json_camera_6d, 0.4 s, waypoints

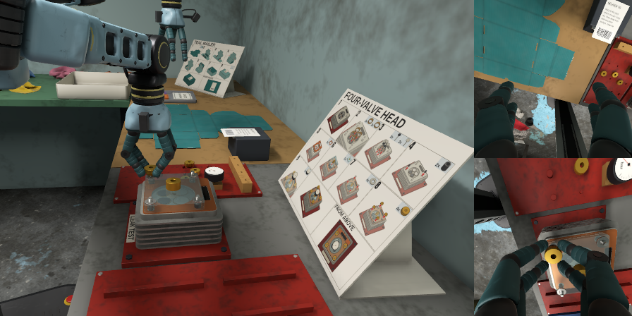R -175 17 687, -6 92 38, 100 4 7, 13, tips 19 -14 131, 19 14 131, -19 15 131, -19 -15 131. L -205 -327 1068, -7 92 38, 48 37 -80, 112, tips 19 66 131, 19 -66 131, -19 -66 131, -19 66 131. Base. Camera 1213, 7 -92 -38
{"right": {"position": [-0.175, 0.017, 0.687], "rotation": [-0.048, -0.387, 0.921, 0.997, 0.041, 0.069], "gripper": 0.013, "thumb": [0.019, -0.014, 0.131], "index": [0.019, 0.014, 0.131], "middle": [-0.019, 0.015, 0.131], "ring": [-0.019, -0.015, 0.131]}, "left": {"position": [-0.205, -0.327, 1.068], "rotation": [0.874, -0.130, 0.468, 0.481, 0.368, -0.796], "gripper": 0.112, "thumb": [0.019, 0.066, 0.131], "index": [0.019, -0.066, 0.131], "middle": [-0.019, -0.066, 0.131], "ring": [-0.019, 0.066, 0.131]}, "base": [0.000, 0.000, 0.000]}

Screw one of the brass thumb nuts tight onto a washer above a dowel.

{"right": {"position": [-0.175, 0.018, 0.687], "rotation": [-0.897, -0.224, 0.380, 0.436, -0.321, 0.840], "gripper": 0.012, "thumb": [0.019, -0.014, 0.131], "index": [0.019, 0.014, 0.131], "middle": [-0.019, 0.015, 0.131], "ring": [-0.019, -0.015, 0.131]}, "left": {"position": [-0.205, -0.327, 1.067], "rotation": [0.874, -0.129, 0.469, 0.481, 0.368, -0.796], "gripper": 0.112, "thumb": [0.019, 0.066, 0.131], "index": [0.019, -0.066, 0.131], "middle": [-0.019, -0.066, 0.131], "ring": [-0.019, 0.066, 0.131]}, "base": [0.000, 0.000, 0.000]}
